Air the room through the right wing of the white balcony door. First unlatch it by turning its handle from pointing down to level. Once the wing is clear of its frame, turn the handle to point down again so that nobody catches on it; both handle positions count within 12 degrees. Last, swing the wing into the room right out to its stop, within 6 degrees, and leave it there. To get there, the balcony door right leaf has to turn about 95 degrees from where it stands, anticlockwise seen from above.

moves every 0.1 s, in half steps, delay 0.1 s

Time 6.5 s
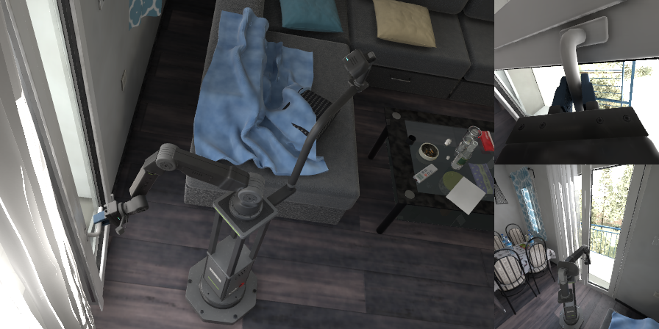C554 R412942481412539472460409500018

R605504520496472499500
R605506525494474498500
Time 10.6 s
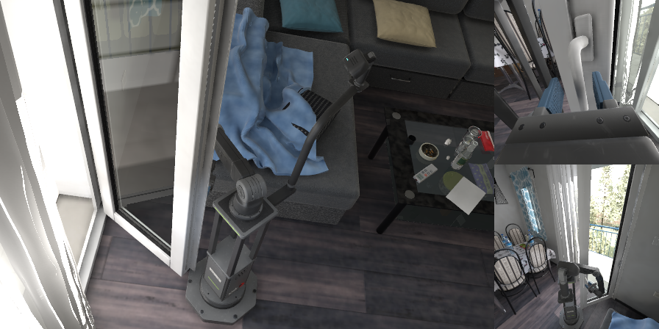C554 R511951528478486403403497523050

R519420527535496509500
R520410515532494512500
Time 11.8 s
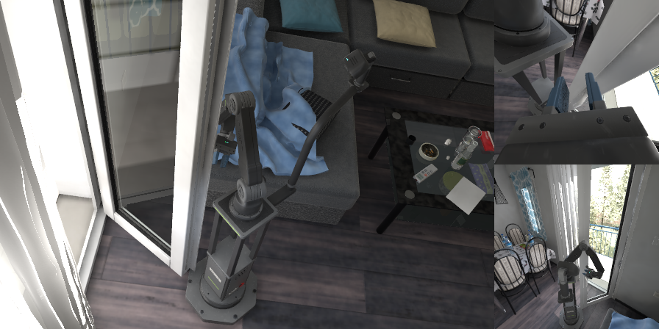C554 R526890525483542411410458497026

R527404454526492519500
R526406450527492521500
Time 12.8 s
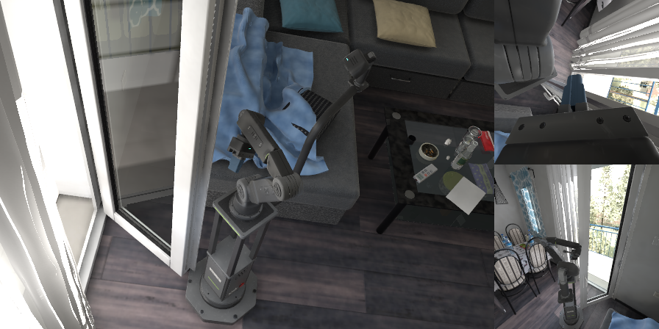C554 R535847490469571437436435459000

R455410437496484526500
R453400450490488524500
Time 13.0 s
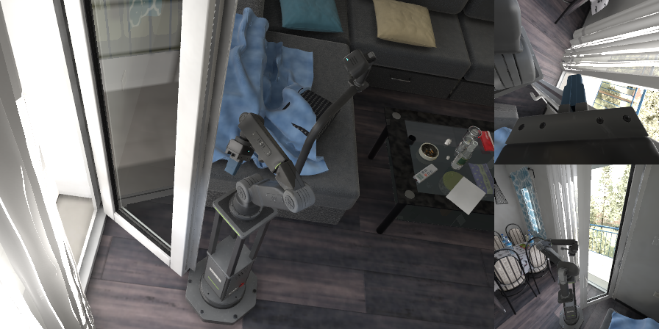C554 R531839482466569436445430454000

R454394458485492522500
R460390462483494522500
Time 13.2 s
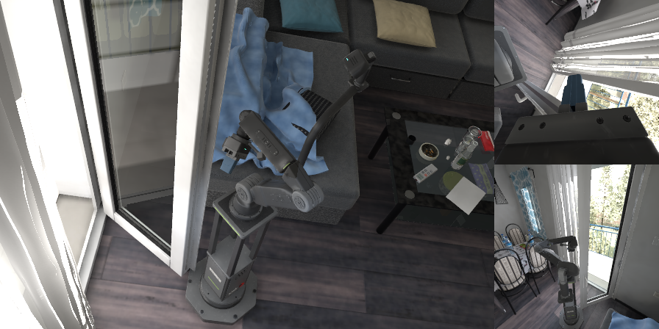C554 R526828478463563432453424455000

R465386466483494520500
R470384469484496518500
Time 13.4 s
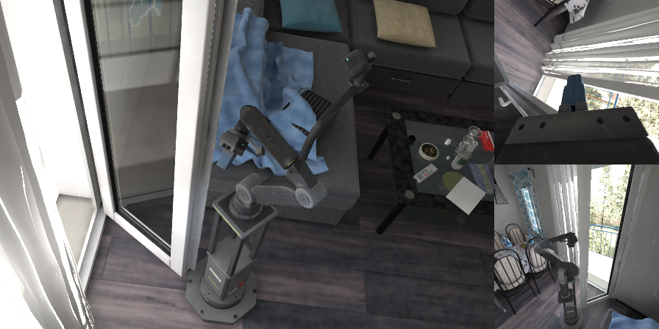C554 R522817474460557428459419458000

R473382473482496517500
R476382476483496515500
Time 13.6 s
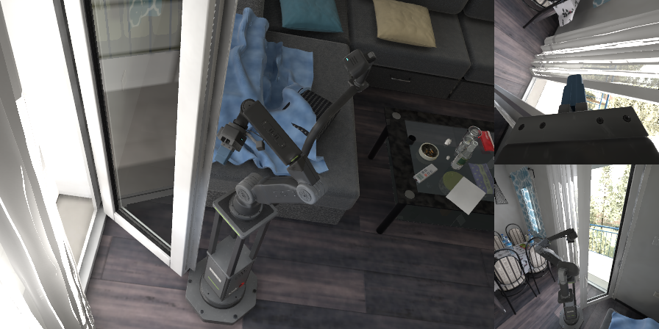C554 R519805471457550425465414462000

R480380477484496516500
R484380478484496516500
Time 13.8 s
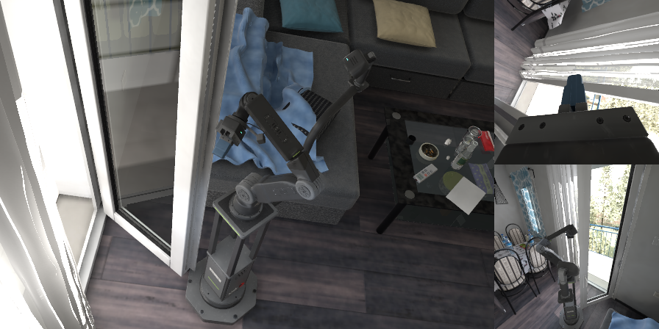C554 R517793468456544422470411467000

R488380479485494514500
R490380480486494512500
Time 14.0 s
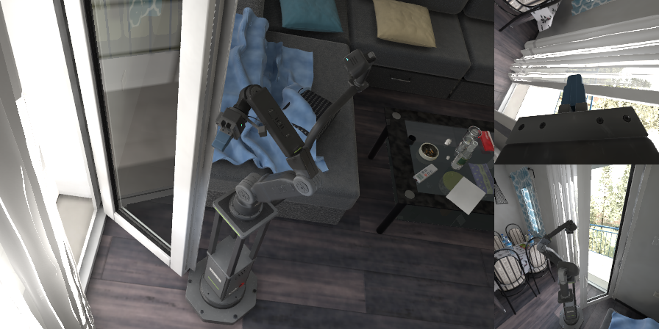C554 R515781466455538419476408471000

R496380478486492510500
R504382474488488511500
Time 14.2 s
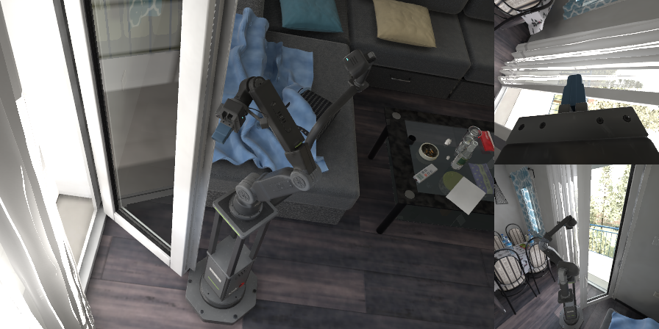C554 R515768464455532417480405474000

R512386468491484510500
R518390462492478506500
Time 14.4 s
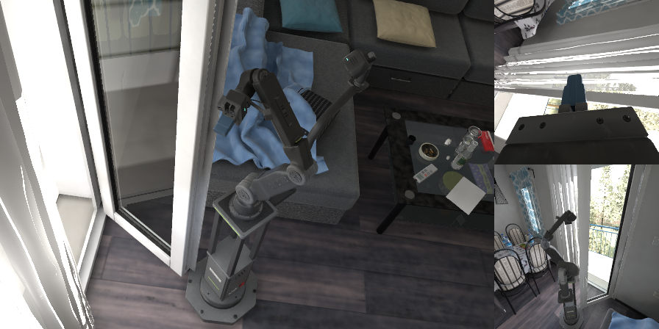C554 R516756461458528414485404476000

R527400454493472502500
R531414447496466501500
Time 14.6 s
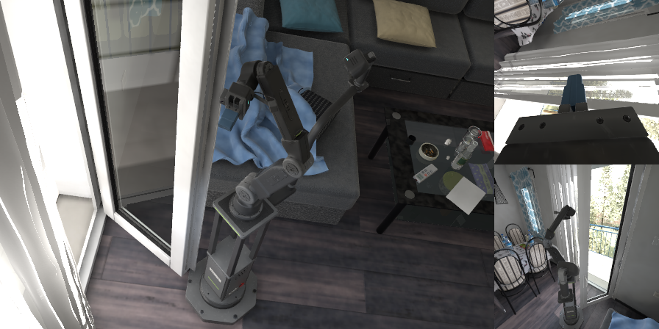C554 R518745456464525410488403477000

R532436445496462499500
R528460446497460495500
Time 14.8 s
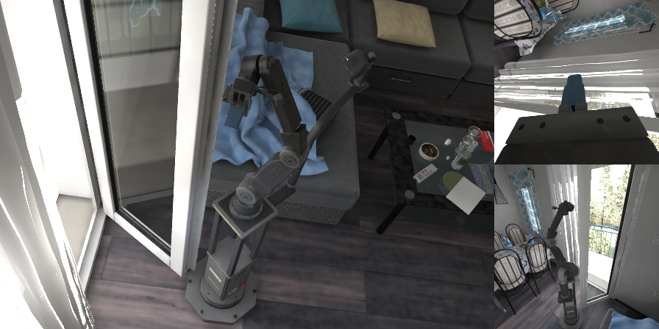C554 R522737451476525406491403477000

R519480447498462493500
R508498448500462494500
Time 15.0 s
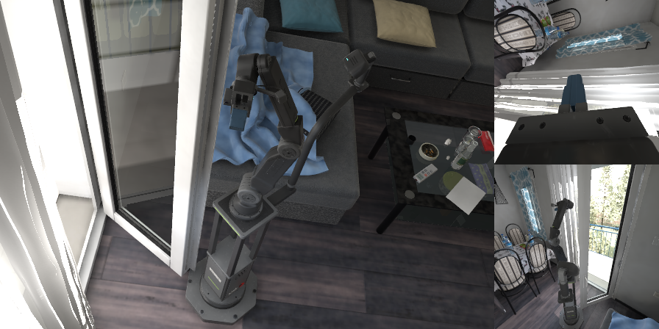C554 R525734445490525404493403476000

R488528452507464492500
R469558459514468490500
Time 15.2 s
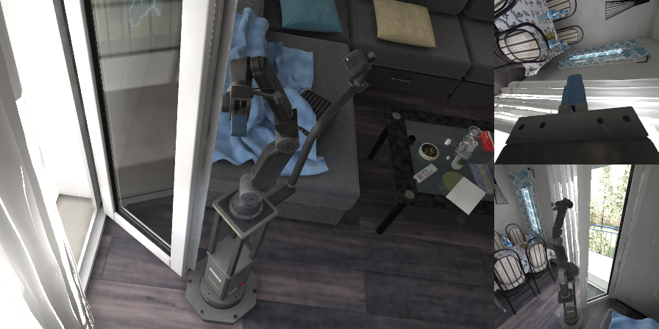C554 R525734440503525403494403475000

R452582474518474489500
R442592490518482489500
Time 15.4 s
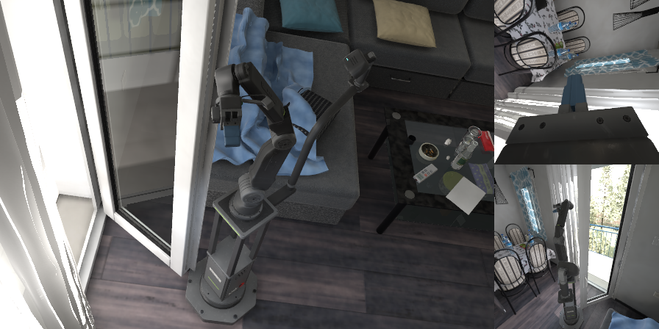C554 R521742436515530406493405468000

R438598504519488491500
R442600511523492495500
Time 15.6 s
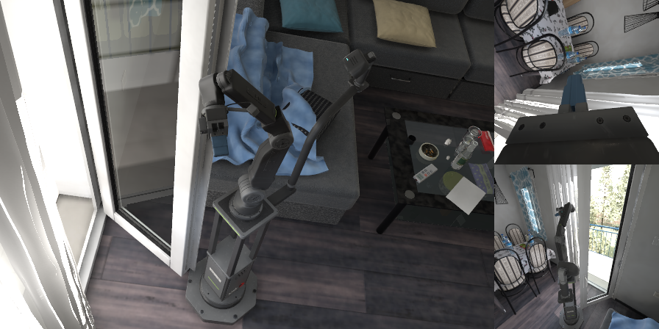C554 R515752435521536409491408462000

R446602517525494495500
R449604522525496495500
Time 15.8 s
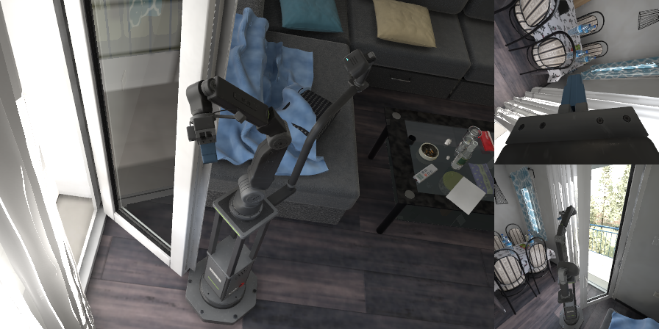C554 R509762437524543413491412454000

R454606525526498496500
R457608529528496496500
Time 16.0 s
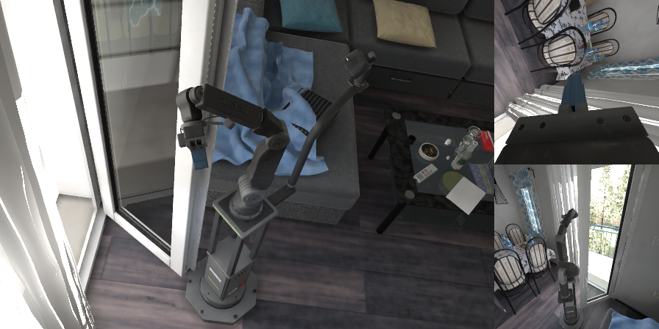C554 R504774439526550417490416446000

R462608534532496498500
R466606540534494498500
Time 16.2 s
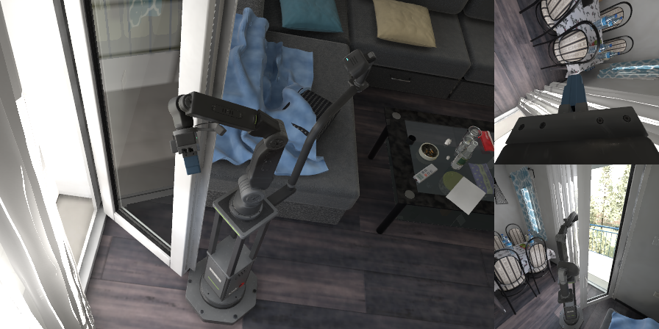C554 R499785442528558423490422438000

R471604545535494496500
R474604550535492496500
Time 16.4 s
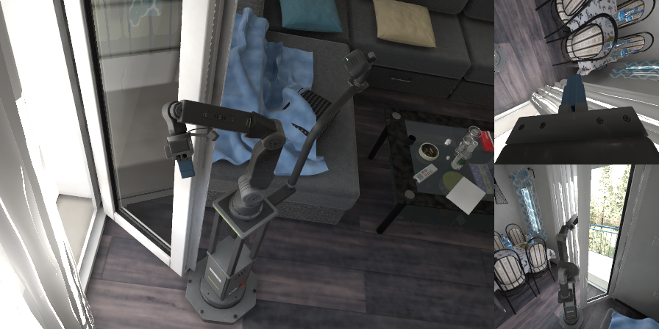C554 R496796447530566432491431429000

R478600558537490495500
R481594561539490496500
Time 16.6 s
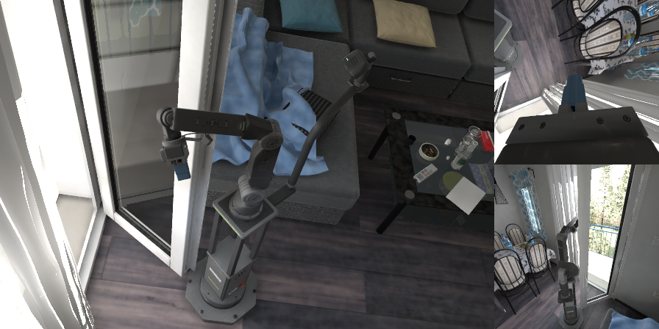C554 R493808453533574441492440420000

R486584565538488493500
R490576566538488491500
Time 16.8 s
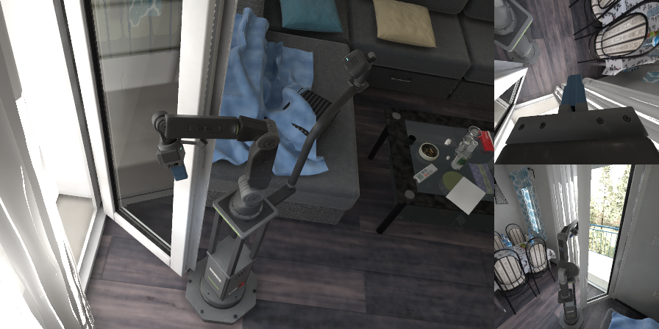C554 R491817459537580454494452412000

R491566568537486491500
R492560567535486490500
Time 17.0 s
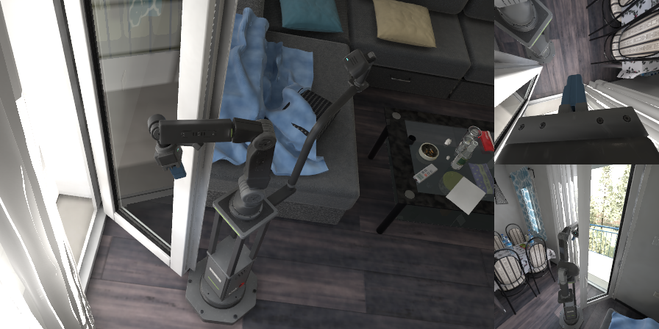C554 R490825466542584467497465406000

R495548563533486489500
R496536553528488490500
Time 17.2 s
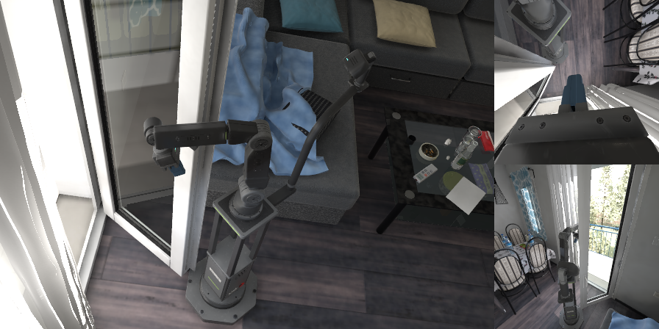C554 R490831474547586479501476403000

R498520533516494495500
hold
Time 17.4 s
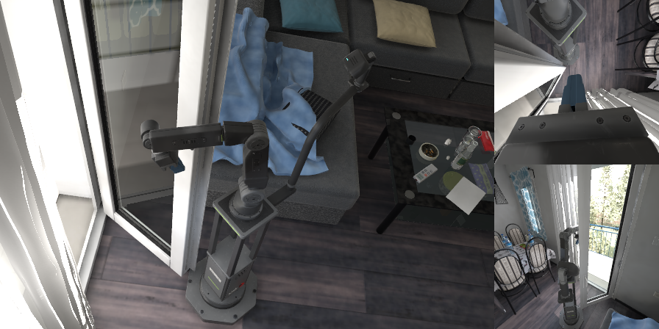C554 R489834479551585489504485401000

hold
hold
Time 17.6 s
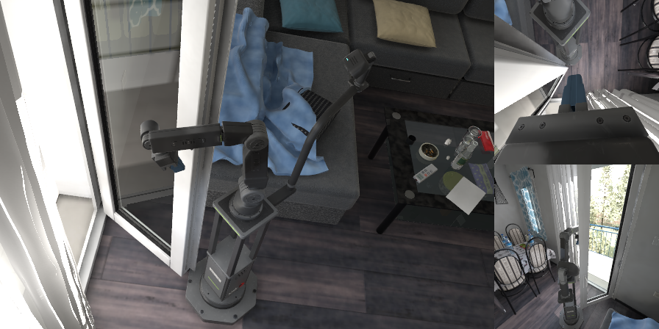C554 R489835479551586490504486401000

hold
R498510518509496497500
R499518537519492493500
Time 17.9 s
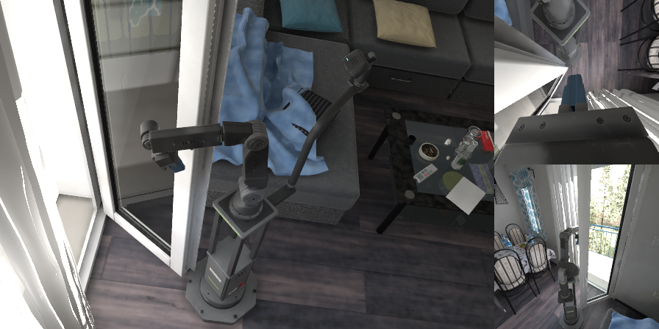C554 R489835480551586491504487401000

R499522548522490490500
R499520548523490488500
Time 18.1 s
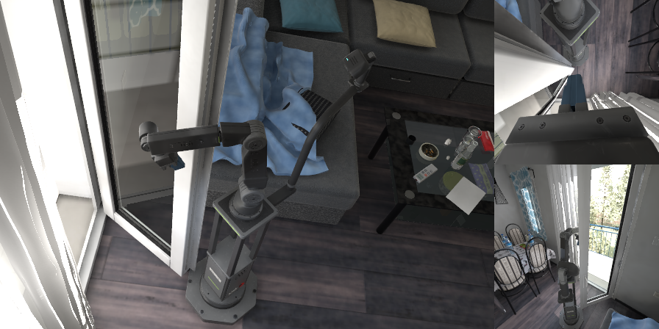C554 R489837484553584499507494400000

R501518551524488489500
R503516551524488489500
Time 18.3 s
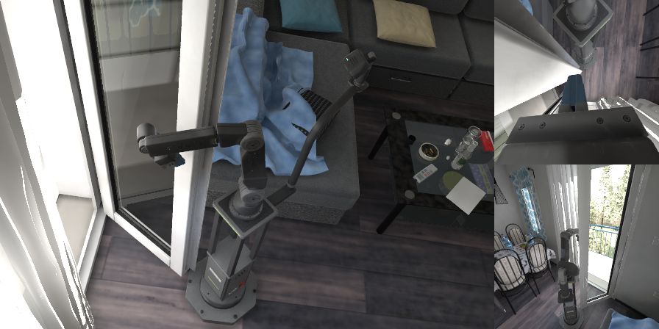C554 R489839490557582508511502401000

R507516550525486487500
R512514550525486487500
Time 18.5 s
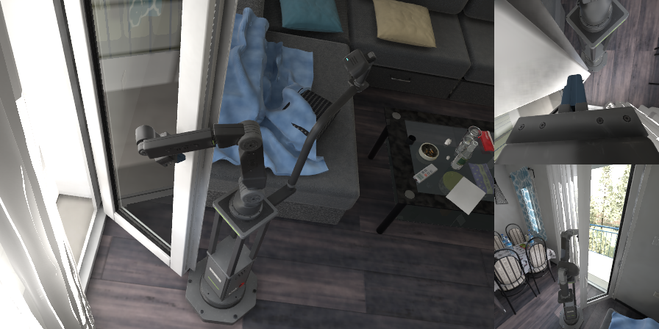C554 R490841495560578518516511402000

R525512548524486489500
R538512552523486493500
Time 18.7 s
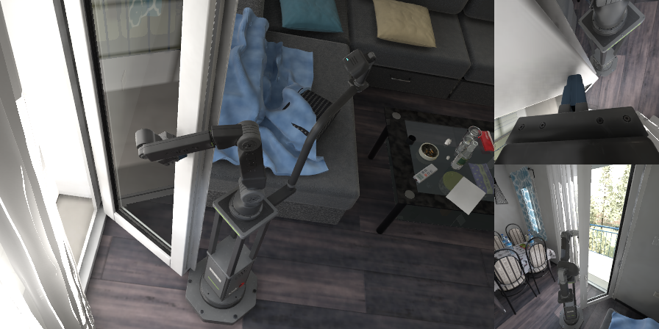C554 R491842500563573528521518404000

R553510559520486498500
R561506565515486500500
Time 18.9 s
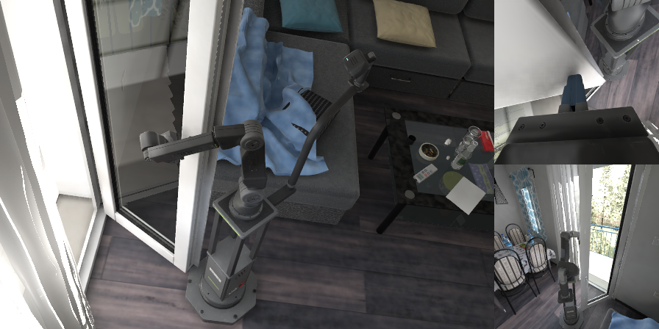C554 R496843505563569537527525407000

R566502577511488504500
R565498586508490509500
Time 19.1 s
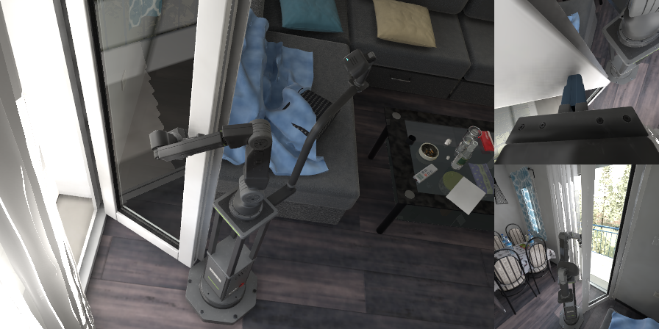C554 R502844513560567543531530410000

R563496591507492511500
R559494592507492511500
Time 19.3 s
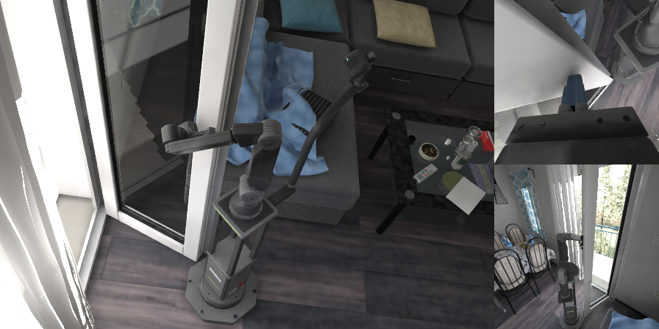C554 R509844522556568547533534412000

R554492595509492511500
R549488597510492509500
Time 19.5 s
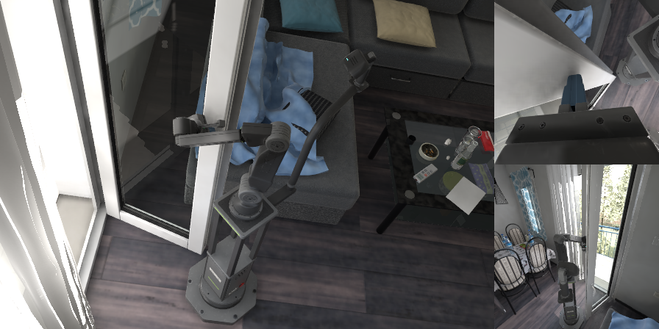C554 R515843532552569550534537414000

R543486595510490507500
R538486592510490507500
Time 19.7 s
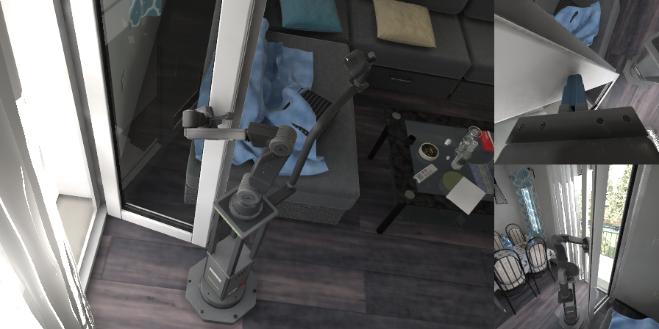C554 R521842542549569554535541416000

R531486587510492507500
R527486582511494506500
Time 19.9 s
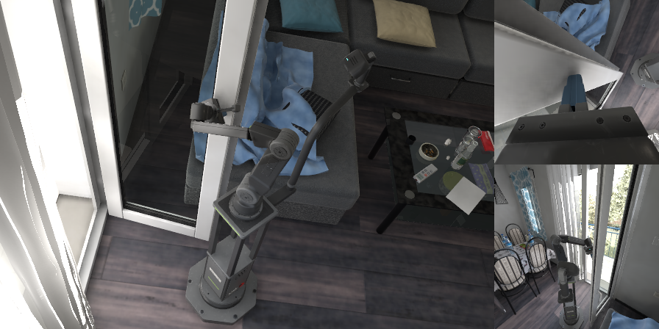C554 R525841552545568558537545418000

R521488574510494503500
R515490566510494503500
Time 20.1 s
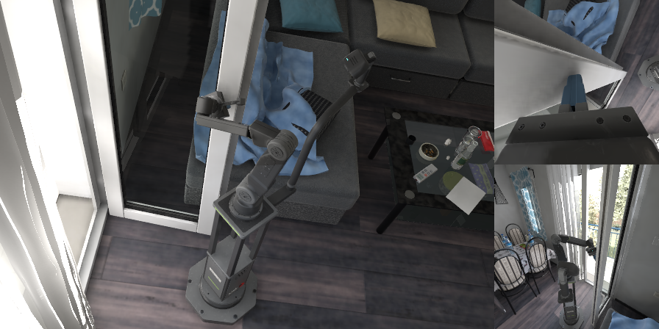C554 R528840560543567561538548421000

R510490560507496504500
R508490553507496504500
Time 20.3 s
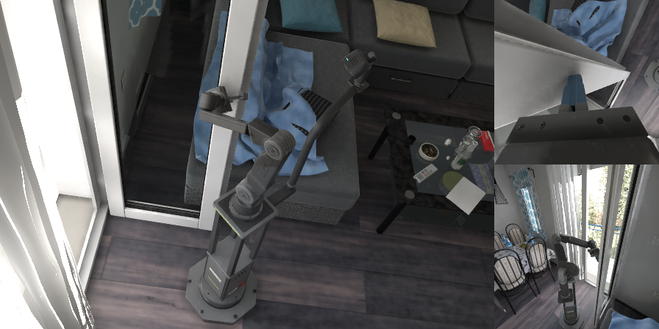C554 R529839567541566564539551423000

R507492544506496502500
R506494533504496501500
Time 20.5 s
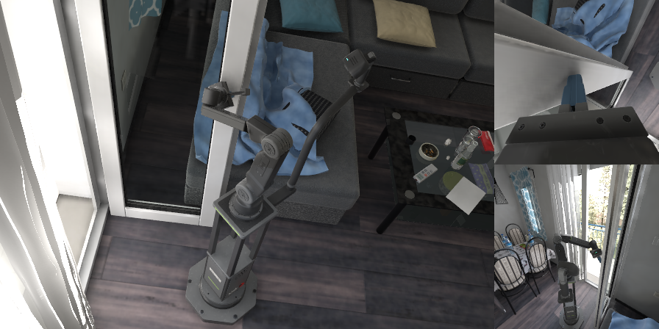C554 R530838572539565565539553425000

R504496526504498501500
R502498520
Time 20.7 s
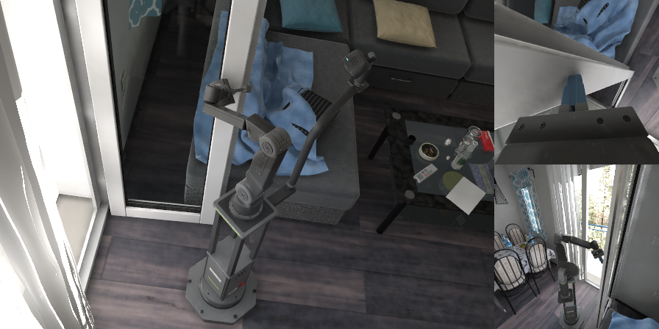C554 R531837575538564567540553426000

hold
hold
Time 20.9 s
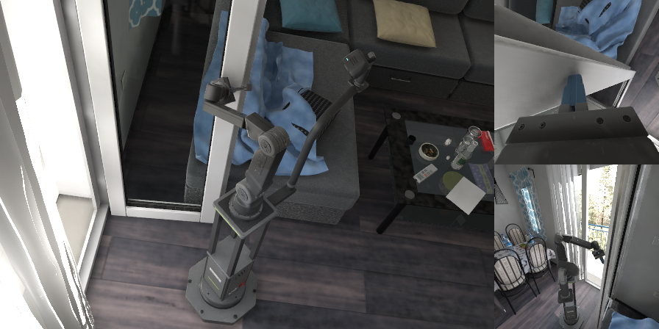C554 R531837577538564567540554426000

hold
R491492481
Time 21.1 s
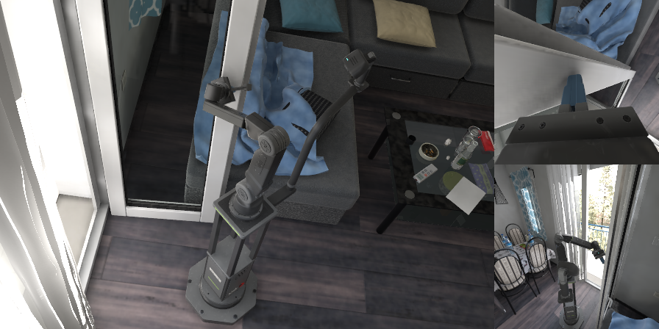C554 R531837577538564567540554426000

R480484456500500500540
R469476433500500500540
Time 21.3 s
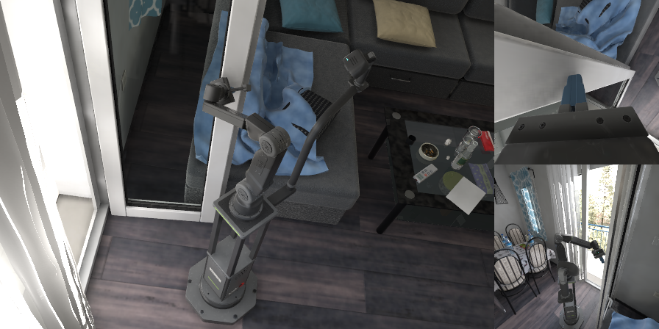C554 R530836574538564567540554426000

R465472420500500500540
R462470415500500500540
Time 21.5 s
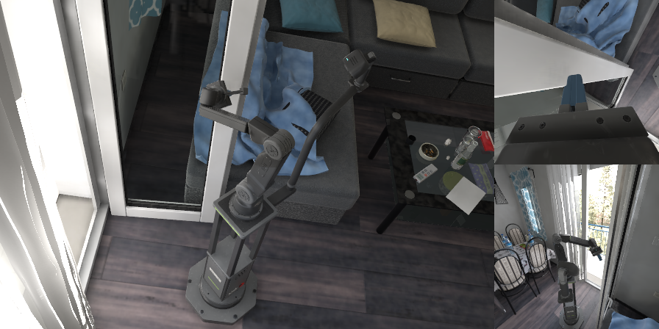C554 R526833567538563567540554426000

R463472419500500500540
R470478436500500500540
